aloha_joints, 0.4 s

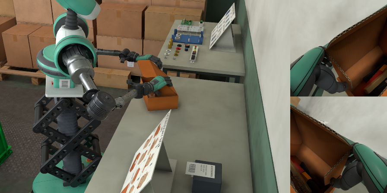R joints 37 68 -61 124 -38 -22 105, 501 -119 131, 57 41 -71, 65 31 69, 54, tips 13 12 124, 21 83 126, 4 80 125, -12 75 122, -27 77 109. L joints 10 48 -24 119 38 -13 12, 516 109 130, 55 -45 -71, -61 36 -70, 58, tips 14 -10 124, 21 -84 125, 4 -83 126, -12 -84 122, -28 -86 109. Torso joints 249. Base. Camera 8 -1671 993, 21 84 -49, 97 -24 2
[0.167, 0.841, -0.427, 2.074, 0.656, -0.235, 0.201, 0.61, 0.014, -0.010, 0.124, 0.021, -0.084, 0.125, 0.004, -0.083, 0.126, -0.012, -0.084, 0.122, -0.028, -0.086, 0.109, 0.649, 1.193, -1.073, 2.162, -0.668, -0.382, 1.831, 0.56, 0.013, 0.012, 0.124, 0.021, 0.083, 0.126, 0.004, 0.080, 0.125, -0.012, 0.075, 0.122, -0.027, 0.077, 0.109, 0.249, 0.000, 0.000, 0.000]

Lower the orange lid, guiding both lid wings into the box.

[0.158, 0.847, -0.427, 2.078, 0.657, -0.228, 0.200, 0.60, 0.016, -0.010, 0.125, 0.021, -0.083, 0.125, 0.004, -0.083, 0.126, -0.012, -0.083, 0.122, -0.028, -0.086, 0.109, 0.638, 1.201, -1.076, 2.179, -0.663, -0.403, 1.824, 0.54, 0.015, 0.013, 0.124, 0.021, 0.080, 0.126, 0.004, 0.080, 0.125, -0.012, 0.075, 0.122, -0.027, 0.077, 0.109, 0.249, 0.000, 0.000, 0.000]
